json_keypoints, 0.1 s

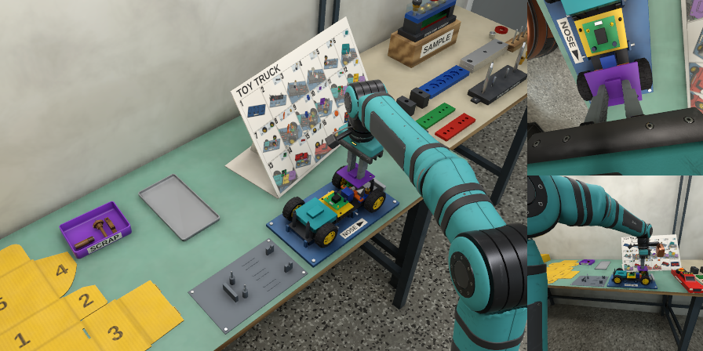R 714 -185 114, 0 -1 -100, 98 21 0, 23. Camera -89 504 1098, 64 -33 -70, -47 -88 -1
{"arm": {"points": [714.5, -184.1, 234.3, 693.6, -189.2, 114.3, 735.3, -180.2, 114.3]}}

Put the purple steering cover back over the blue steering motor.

{"arm": {"points": [708.5, -177.3, 216.5, 692.8, -180.9, 96.5, 723.8, -174.2, 96.4]}}
